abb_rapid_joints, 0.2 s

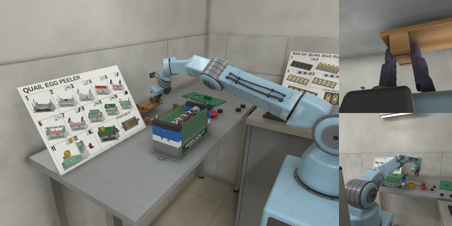R joints 5 73 -44 36 38 69 125, 829 -200 65, 42 0 -91, -2 100 -1, 19. Torso joints 585. Base. Camera 109 755 474, 52 -77 -38, -83 -56 0
MoveAbsJ [4.9,73.3,-44.4,36.3,37.9,68.8,125.2], vmax, fine, tool0;
g_MoveTo 18.9;
Set_torso [585.1];
Set_base [0.0,0.0,0.0];

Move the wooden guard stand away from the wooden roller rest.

MoveAbsJ [5.5,73.9,-44.4,34.6,37.9,69.3,125.7], vmax, fine, tool0;
g_MoveTo 0.0;
